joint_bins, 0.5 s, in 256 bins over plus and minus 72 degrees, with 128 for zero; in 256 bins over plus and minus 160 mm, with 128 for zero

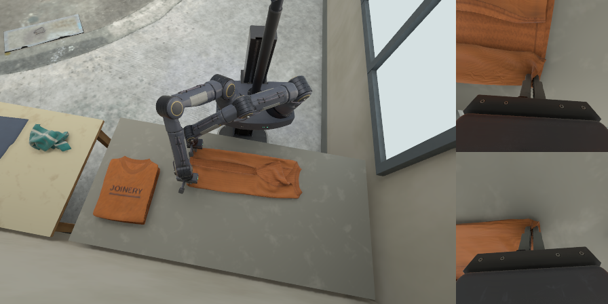R joints 35 53 15 88 -49 41 -161, 485 -377 818, 0 0 -100, -12 -99 0, 4. L joints -63 100 8 39 -19 61 71, 282 -362 816, 0 0 -100, -8 -100 0, 4. Torso joints 592. Base. Camera 808 -202 2069, -38 3 -92, -1 100 4

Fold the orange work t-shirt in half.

128 127 128 128 128 129 128 0 128 127 128 129 128 128 128 15 128 128 128 128
